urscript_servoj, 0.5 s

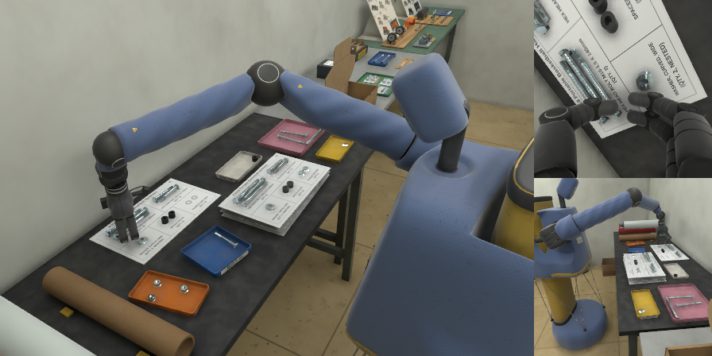R joints 114 -19 -116 61 -74 26 15, 830 328 34, 17 -8 -98, -88 43 -19, 12, tips 0 -18 158, 15 16 160, -15 17 160. Torso joints 457. Base. Camera -156 815 881, 55 -63 -55, -77 -64 -2
servoj([1.9962, -0.3370, -2.0218, 1.0574, -1.2938, 0.4459, 0.2686])
rq_move(234)
set_thumb([0.000, -0.018, 0.158])
set_index([0.015, 0.016, 0.160])
set_middle([-0.015, 0.017, 0.160])
set_torso([0.457])
set_base([0.000, 0.000, 0.0000])

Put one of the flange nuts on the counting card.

servoj([1.9899, -0.3593, -2.0200, 1.0275, -1.3070, 0.4543, 0.2879])
set_base([0.000, 0.000, 0.0001])
